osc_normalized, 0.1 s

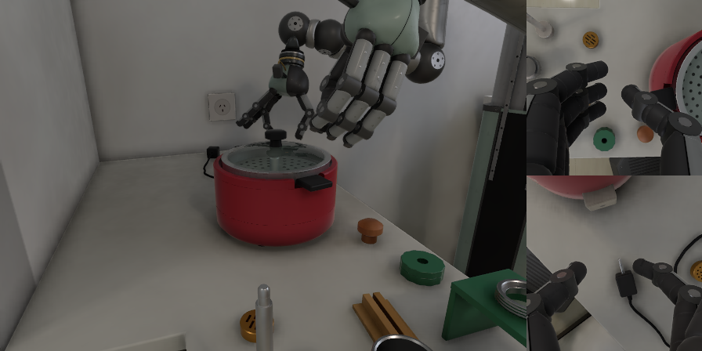R 509 -243 127, 26 19 -95, 66 -75 3, 45, tips 0 -37 145, 23 102 130, 0 26 145, -23 102 130. L 684 114 224, 43 -14 -89, -31 -95 0, 13, tips 0 16 145, 23 -15 146, 0 -15 147, -23 -15 147. Base. Camera 950 411 300, -48 -81 -34, -86 51 -2

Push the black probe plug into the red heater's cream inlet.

[-0.039, -0.066, -0.051, -0.016, 0.014, 0.055, 0.15, 0.000, 0.006, -0.002, 0.000, 0.000, 0.000, 0.000, 0.000, 0.000, 0.000, 0.000, 0.000, 0.000, 0.000, 0.000, 0.000, 0.000, 0.000, 0.78, 0.000, 0.000, 0.000, 0.000, 0.000, 0.000, 0.000, 0.000, 0.000, 0.000, 0.000, 0.000, 0.000, 0.000, 0.000]
